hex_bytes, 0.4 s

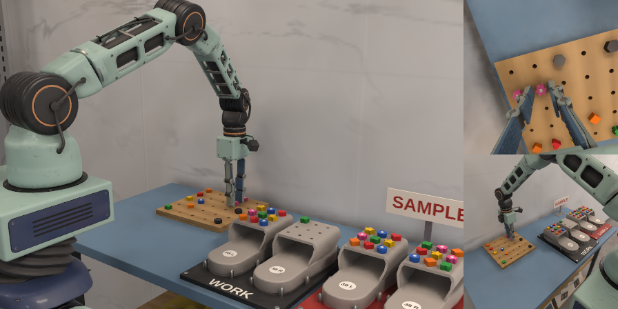R 7 496 1429, 0 100 -1, -60 0 -80, 30. Base. Camera 536, 0 25 97, 100 1 0

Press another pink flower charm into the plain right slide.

800800800800800800ED2800800800
